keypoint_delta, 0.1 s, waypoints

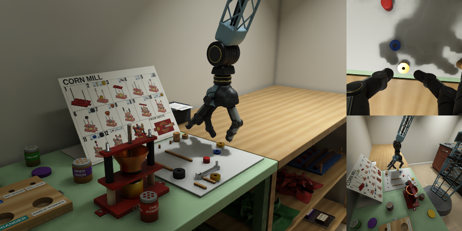R 163 372 1045, 0 100 0, -74 0 67, 42, tips 0 -35 175, 30 121 160, 0 31 178, -30 121 160. Camera 431, 0 28 96, 100 1 0

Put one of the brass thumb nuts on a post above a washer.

R500529498503500498497500504t500501500i500504497m500500500r500504496
